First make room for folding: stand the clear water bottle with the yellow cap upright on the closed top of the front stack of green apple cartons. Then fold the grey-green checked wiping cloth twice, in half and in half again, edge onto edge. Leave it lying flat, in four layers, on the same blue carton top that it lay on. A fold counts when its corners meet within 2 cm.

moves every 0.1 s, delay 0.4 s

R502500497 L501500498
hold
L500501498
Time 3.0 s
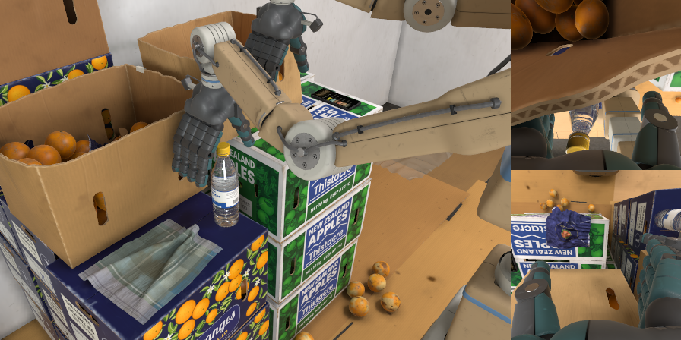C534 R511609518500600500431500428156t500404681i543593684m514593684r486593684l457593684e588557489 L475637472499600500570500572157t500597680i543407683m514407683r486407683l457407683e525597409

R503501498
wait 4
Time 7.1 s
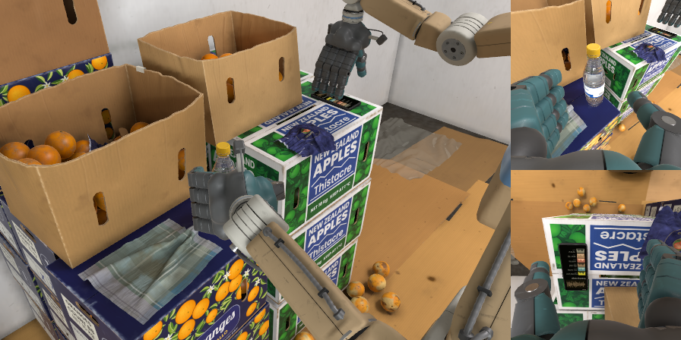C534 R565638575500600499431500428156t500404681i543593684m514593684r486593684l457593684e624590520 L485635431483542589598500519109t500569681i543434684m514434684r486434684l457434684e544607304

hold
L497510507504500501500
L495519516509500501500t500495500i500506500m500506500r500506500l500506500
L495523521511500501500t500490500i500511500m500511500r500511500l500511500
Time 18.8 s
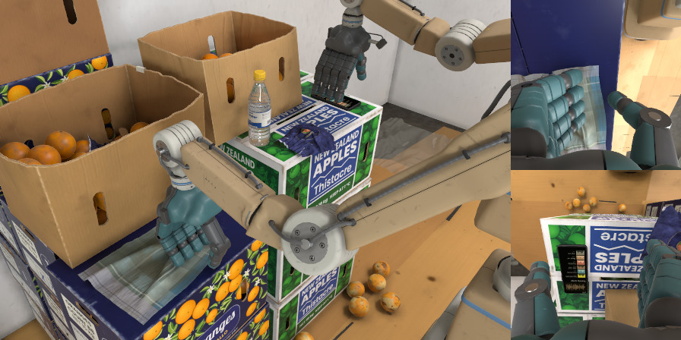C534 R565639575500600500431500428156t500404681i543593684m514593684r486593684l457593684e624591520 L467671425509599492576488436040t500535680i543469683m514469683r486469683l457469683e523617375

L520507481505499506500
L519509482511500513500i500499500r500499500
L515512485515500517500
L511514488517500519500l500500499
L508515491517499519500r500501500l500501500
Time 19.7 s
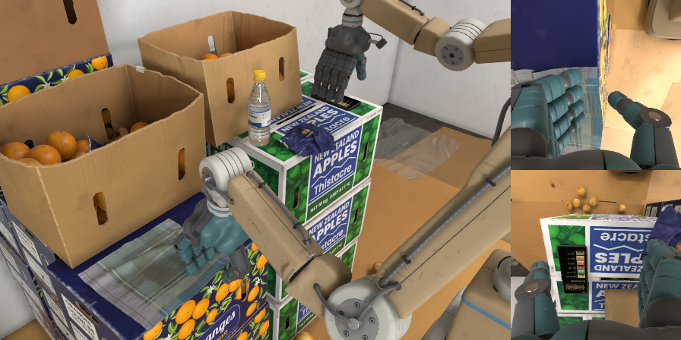C534 R565639575500600499431500428156t500404681i543593684m514593684r486593684l457593684e624591520 L476674418479596517574527438043t500535680i543466684m514466684r486466684l457466684e544631341

L507512492515499518500m500503499r500503499l500503499
L505506494510499511500i500503499m500504499r500504499l500504499
L502500497
L497498501
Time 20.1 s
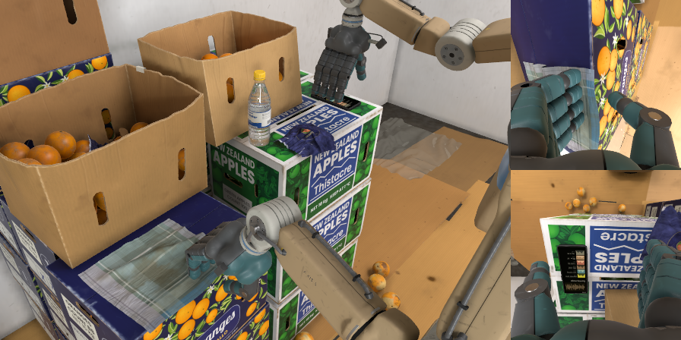C534 R565639575500600500431500428156t500404681i543593684m514593684r486593684l457593684e624590520 L478678416453579539560561449043t500535680i543466684m514466684r486466684l457466684e566635325

L494498504t500497500i500503500m500503500r500504500l500504500
L496498503t500492500i500507500m500507500r500508500l500508500
L500498500t500488500i500511500m500511500r500511500l500511500
L502498497t500488500i500512500m500512500r500512500l500512500
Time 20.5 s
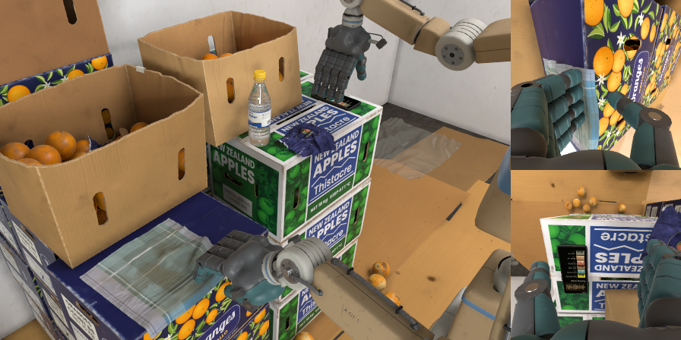C534 R565639575500600500431500428156t500404681i543593684m514593684r486593684l457593684e624590520 L479679415443567548552574457041t500535680i543468683m514468683r486468683l457468683e573635322

L502498497t500497499i500501500m500501500r500501500l500501500
L501499497t500487495i500505498m500505498r500505498l500505498
L501499497t500477491i500510497m500510497r500510497l500510497
R500500498 L501498498t500472488i500513496m500513496r500513496l500513496
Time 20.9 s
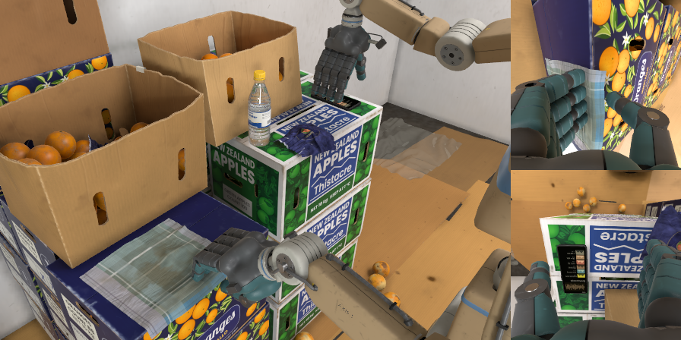C534 R565639575500600500431500428156t500404681i543593684m514593684r486593684l457593684e624591520 L478678416443567548552574457026t500528680i543476683m514476683r486476683l457476683e572635322

L502498498t500478490
L502499497t500486494i500507498m500507498r500507498l500507498
L501499497t500493498i500505499m500505499r500505499l500505499
L501499498t500496500i500504500m500504500r500504500l500504500
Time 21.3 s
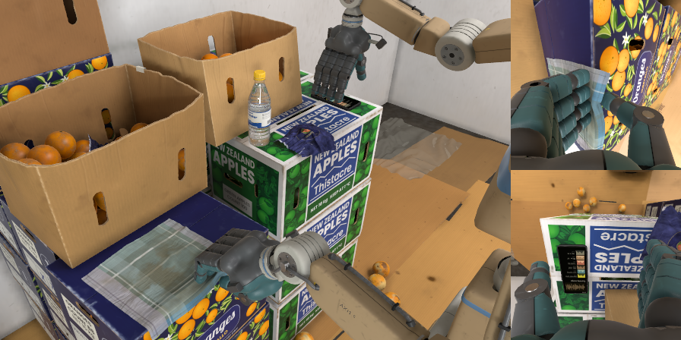C534 R565639575500600500431500428156t500404681i543593684m514593684r486593684l457593684e624590520 L479677415443567548552574457004t500514676i543484682m514484682r486484682l457484682e572635321

L501499498t500494498i500505499m500505499r500505499l500505499
L501499498t500488494i500508497m500508497r500508497l500508497
L501499498t500486494i500509497m500509497r500509497l500509497
L505497497t500486493
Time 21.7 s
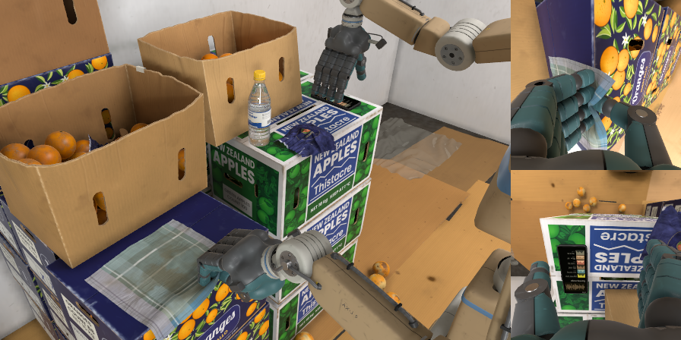C534 R565639575500600500431500428156t500404681i543593684m514593684r486593684l457593684e624590520 L479675415443567548552574457000t500506674i543488681m514488681r486488681l457488681e572634320

L511494495
L517492496i500509497m500509497r500509497l500509497
L520489499t500485493
L520488501
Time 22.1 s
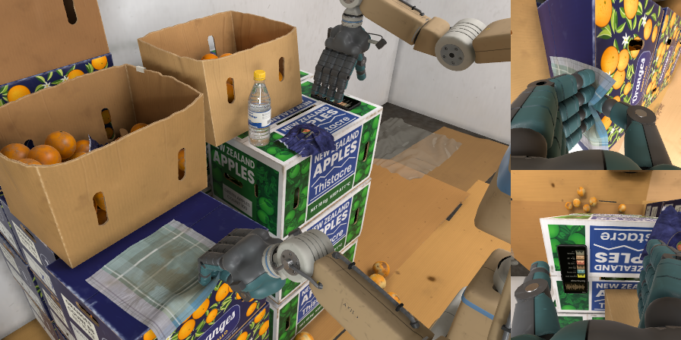C534 R565639575500600500431500428156t500404681i543593684m514593684r486593684l457593684e624590520 L480675414443567548552574457000t500506674i543489682m514489682r486489682l457489682e573634319

L519489501i500509496m500509496r500509496l500509496
L512494499i500510496m500510496r500510496l500510496
Lt500484492
L499501499
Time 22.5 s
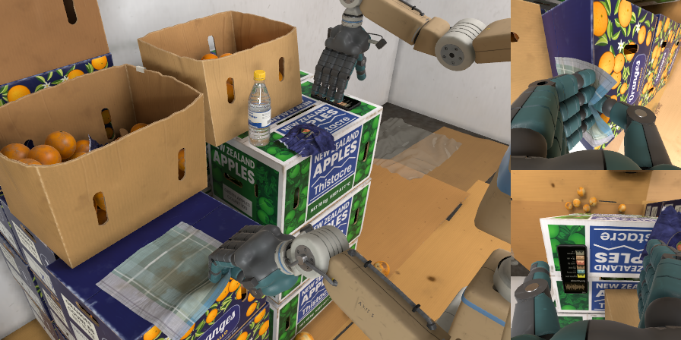C534 R565639575500600500431500428156t500404681i543593684m514593684r486593684l457593684e624590520 L488670414443567548552574457000t500507675i543489682m514489682r486489682l457489682e579634318

hold
hold
hold
L500502499
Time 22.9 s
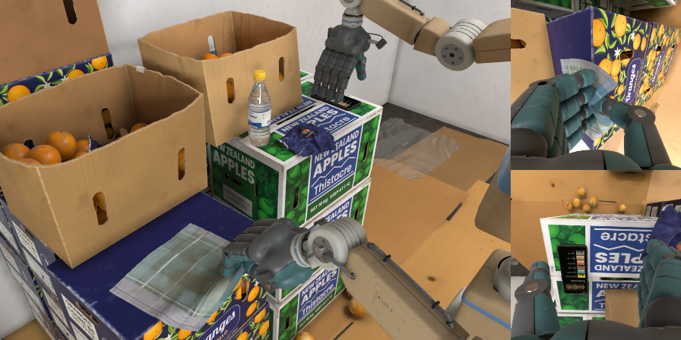C534 R565639575500600500431500428156t500404681i543593684m514593684r486593684l457593684e624590520 L492668414443567547552574457000t500507675i543489682m514489682r486489682l457489682e582635318

hold
hold
hold
hold
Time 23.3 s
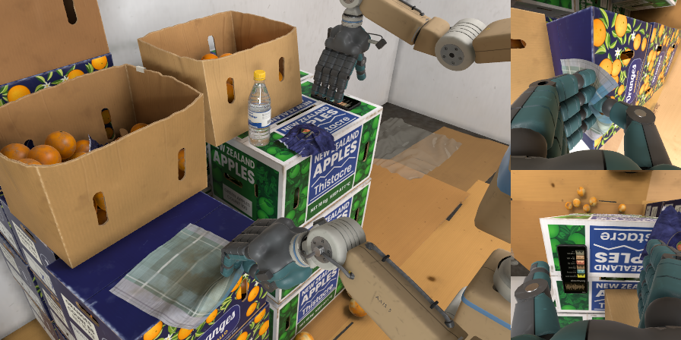C534 R565639575500600500431500428156t500404681i543593684m514593684r486593684l457593684e624590520 L492668414443567548552574457000t500507675i543489682m514489682r486489682l457489682e582635318

L492487505497500496500
L484474511493499492500
L477471516492498490500
L474477518492498490500
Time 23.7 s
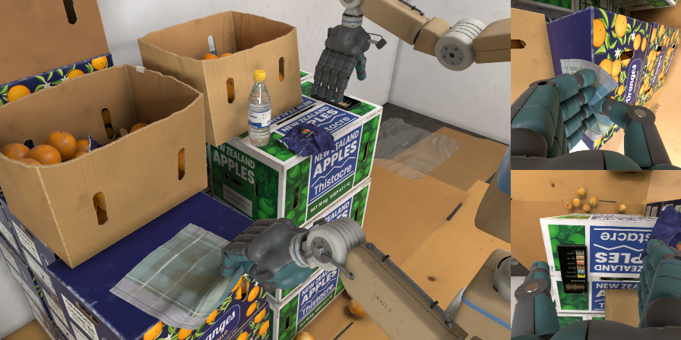C534 R565639575500600500431500428156t500404681i543593684m514593684r486593684l457593684e624590520 L492668414443567548552574457000t500507675i543489682m514489682r486489682l457489682e582635318

L471482520492498490500
L470488522492497490500
L469493523492497490500
L468497523492498490500
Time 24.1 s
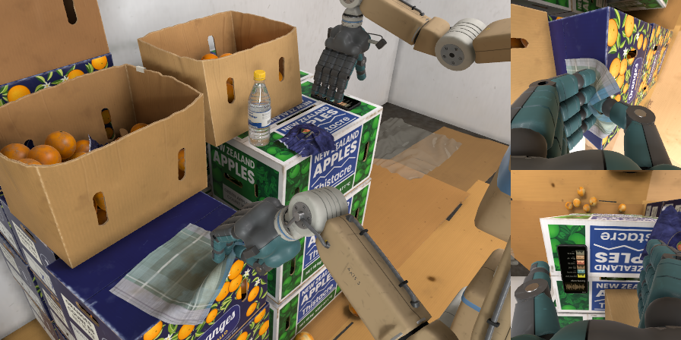C534 R565639575500600500431500428156t500404681i543593684m514593684r486593684l457593684e624590520 L484658419450577540560564452000t500506675i543489682m514489683r486489683l457489682e557633327

L469500522493498491500
L471502521494497491500
L473504519494497492500
L476505517495498493500
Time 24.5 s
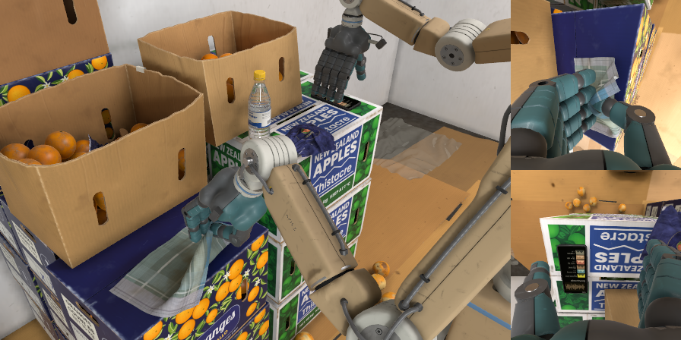C534 R565639575500600500431500428156t500404681i543593684m514593684r486593684l457593684e624591520 L471654429462588528571548448000t500506675i543489683m514489683r486489683l457489683e537628349

L486504510497499496500
hold
hold
hold
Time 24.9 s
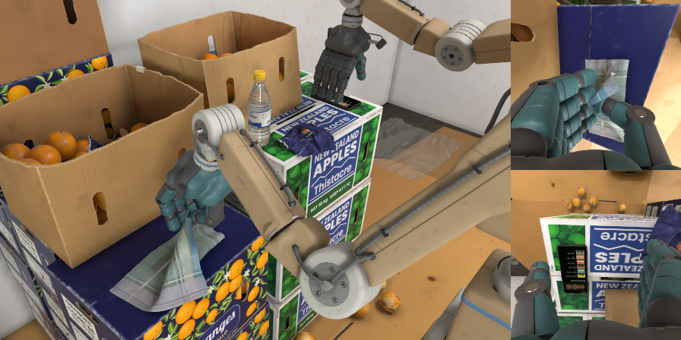C534 R565639575500600500431500428156t500404681i543593684m514593684r486593684l457593684e625591520 L459655439474595518579531447000t500506675i543489683m514489683r486489683l457489683e526621368

hold
hold
hold
L514496487503501505500
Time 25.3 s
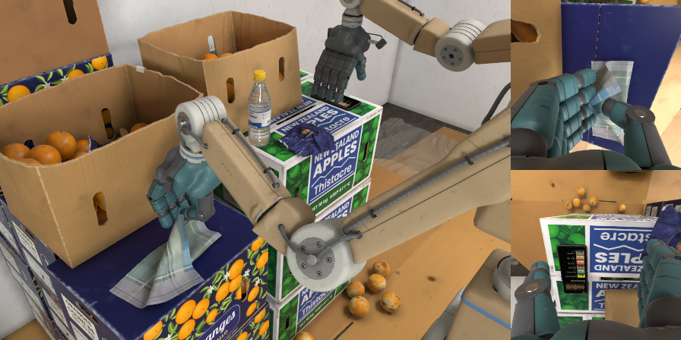C534 R565639575500600500431500428156t500404681i543593684m514593684r486593684l457593684e625591520 L457655440476596516580529447000t500506675i543489683m514489683r486489683l457489683e525620370

L528490476506502509500
L536491469508503511500
L536495471509503512500
L536504471510503512500
L535510471510503511500
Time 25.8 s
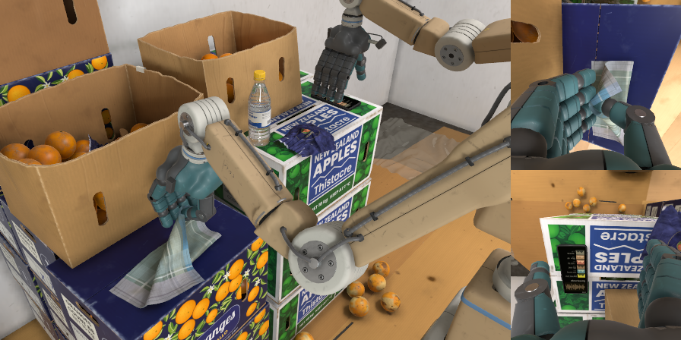C534 R565639576500600499431500428156t500404681i543593684m514593684r486593684l457593684e624591520 L460654437472594519577534447000t500506675i543489683m514489683r486489683l457489683e530624361

L533519472509503511500
L530525475509503511500
L524527480508502509500
L518525485505501506500
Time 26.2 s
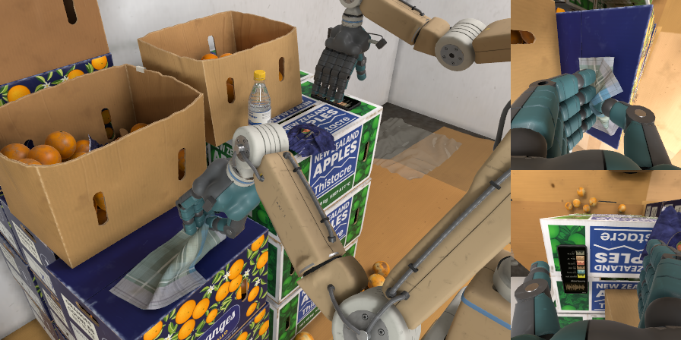C534 R565639575500600499431500428156t500404681i543593684m514593684r486593684l457593684e624590520 L476652426456584533567554450000t500506675i543489683m514489683r486489683l457489683e547631335

L509516492502501503500
L503506496
Lm500510496
hold
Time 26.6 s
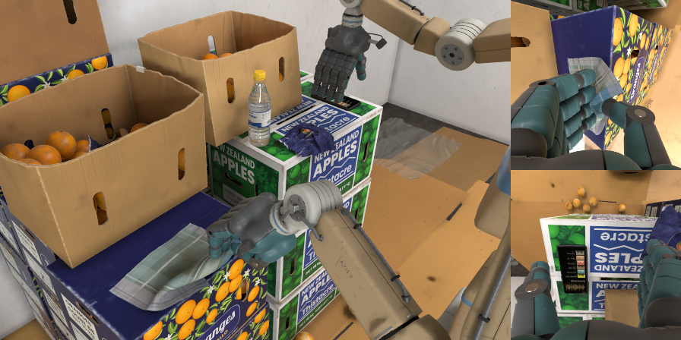C534 R565639575500600500431500428156t500404681i543593684m514593684r486593684l457593684e624590520 L487662417446572544556569455000t500506675i543489683m514489683r486489683l457489683e571635321

hold
hold
L488489508497499495500r500510496
L475478518493499490500
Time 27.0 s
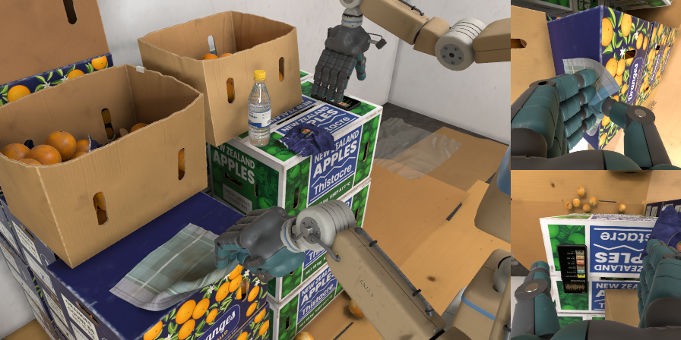C534 R565639575500600500431500428156t500404681i543593684m514593684r486593684l457593684e624590520 L489664416445571545555570455000t500506675i543489683m514489683r486489683l457489683e574635321

L466478525490498487500
L464488526488497485500
L463497527488496485500
L464505527488496485500
L468513524490497486500
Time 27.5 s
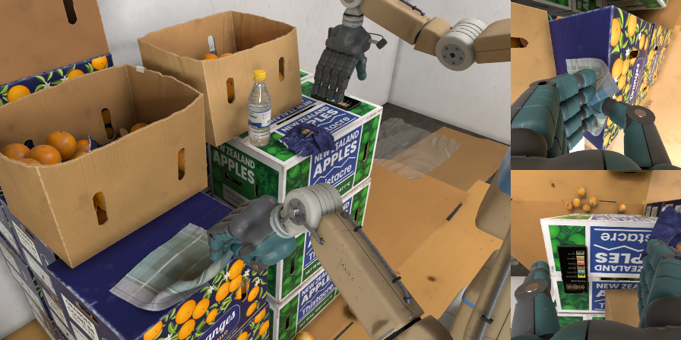C534 R565639575500600500431500428156t500404681i543593684m514593684r486593684l457593684e624590520 L482658421452579539561562451000t500506675i543489683m514489683r486489683l457489683e553633331

L473518521492498488500
L479522514494498492500
L486521510496498495500
L493514504498499498500
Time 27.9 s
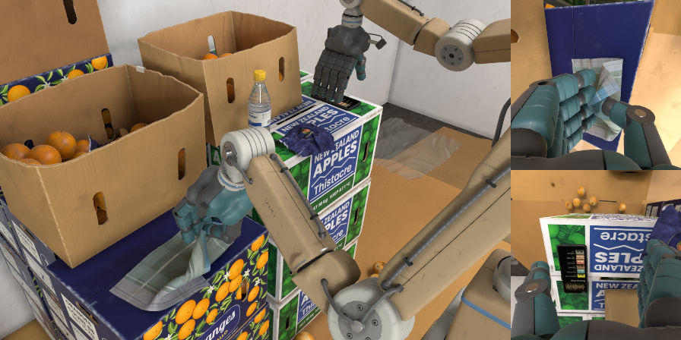C534 R565639575500600500431500428156t500404681i543593684m514593684r486593684l457593684e624591520 L466659433470593521576537446000t500506675i543489683m514489683r486489683l457489683e532626360

hold
hold
hold
hold
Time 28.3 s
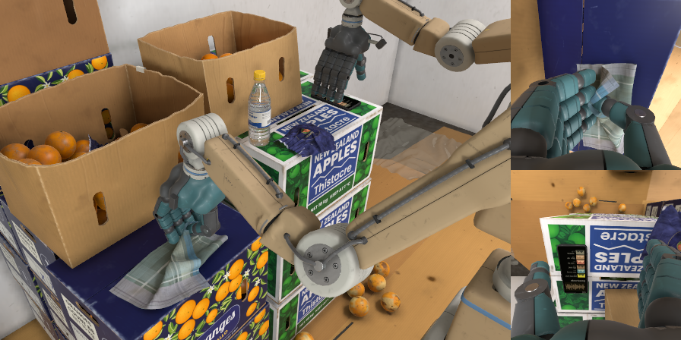C534 R565639575500600500431500428156t500404681i543593684m514593684r486593684l457593684e625591520 L459667439482598512581522446000t500506675i543489683m514489683r486489683l457489683e527622373

hold
hold
hold
L500501497
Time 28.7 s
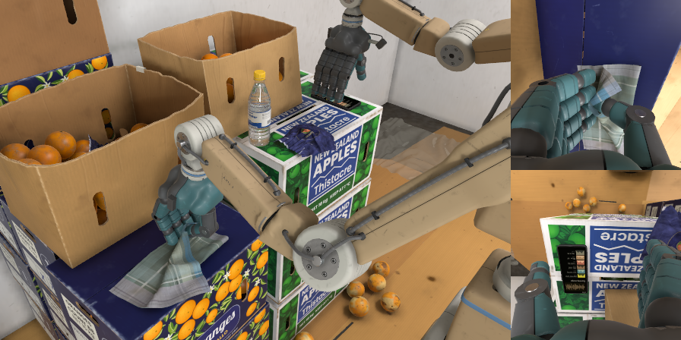C534 R565639575500600500431500428156t500404681i543593684m514593684r486593684l457593684e625591520 L458667439482597512581522446000t500506675i543489683m514489683r486489683l457489683e527622372

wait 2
L500501499
L497503501
L493506504
L493506503t500487493i500509496m500509496r500509496l500509496
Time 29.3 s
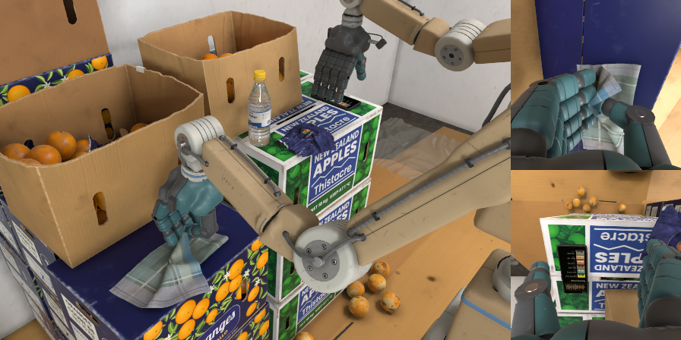C534 R565639575500600500431500428156t500404681i543593684m514593684r486593684l457593684e624591520 L458667439482597513581522446000t500506675i543489683m514489683r486489683l457489683e527622372

L497503501t500499499i500501498m500502498r500502498l500501498
Lt500512504i500493500m500493500r500493500l500493500
Lt500517506i500491501m500491501r500491501l500491501
Lt500520506m500491501r500491501
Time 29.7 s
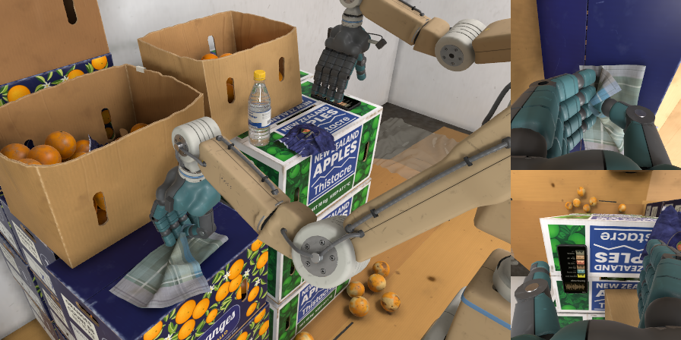C534 R565639575500600500431500428156t500404681i543593684m514593684r486593684l457593684e624591520 L456669440482598512581522446000t500506675i543489683m514489683r486489683l457489683e527621374

Lt500513504m500495501r500495501
Lt500506501
hold
L497499501502500502500
